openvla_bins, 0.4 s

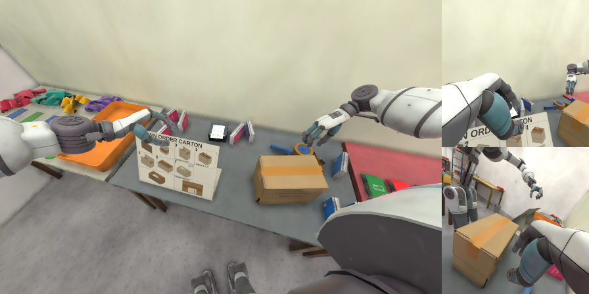R 444 -20 707, -17 76 63, -97 -3 -24, 40, tips 21 28 153, 30 88 154, 6 88 154. L -198 -44 559, 68 43 59, -28 90 -33, 37, tips 22 -29 153, 30 -87 154, 6 -88 154. Base. Head -14 52. Camera 769, 0 -62 -78

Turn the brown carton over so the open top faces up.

140 148 109 109 171 188 85 128 128 128 128 128 128 128 128 128 187 151 132 114 111 122 87 128 128 128 128 128 128 128 128 128 128 128 128 128 128
